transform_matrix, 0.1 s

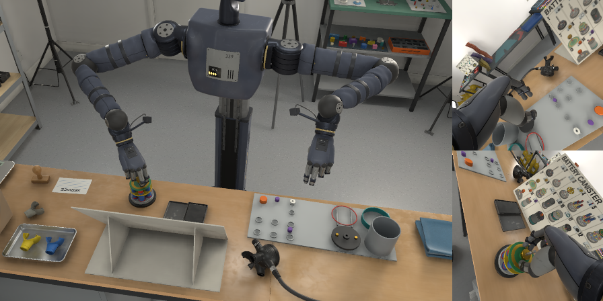R 490 -189 102, -1 -1 -100, 66 75 -1, 30, tips 15 24 124, 24 70 126, 6 70 125, -10 40 66, -21 39 60. L 440 380 234, 0 0 -100, -100 0 0, 31, tips 15 -24 125, 24 -70 126, 6 -70 125, -10 -40 66, -21 -39 59. Base. Camera 1375 335 1112, -73 -18 -66, -26 96 3
right matrix: -0.752 0.659 -0.006 0.490 0.659 0.752 -0.010 -0.189 -0.002 -0.012 -1.000 0.102; gripper: 0.030; thumb: 0.015 0.024 0.124; index: 0.024 0.070 0.126; middle: 0.006 0.070 0.125; ring: -0.010 0.040 0.066; little: -0.021 0.039 0.060
left matrix: -0.004 -1.000 0.001 0.440 -1.000 0.004 0.001 0.380 -0.001 -0.001 -1.000 0.234; gripper: 0.031; thumb: 0.015 -0.024 0.125; index: 0.024 -0.070 0.126; middle: 0.006 -0.070 0.125; ring: -0.010 -0.040 0.066; little: -0.021 -0.039 0.059
base: 0.000 0.000 0.000

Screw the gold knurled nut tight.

right matrix: -0.924 0.383 -0.001 0.491 0.383 0.924 -0.007 -0.189 -0.002 -0.007 -1.000 0.102; index: 0.024 0.070 0.125; middle: 0.006 0.070 0.126; ring: -0.010 0.040 0.065; little: -0.021 0.039 0.059
left matrix: -0.004 -1.000 0.001 0.440 -1.000 0.004 0.001 0.379 -0.001 -0.001 -1.000 0.234; gripper: 0.030; ring: -0.010 -0.041 0.067
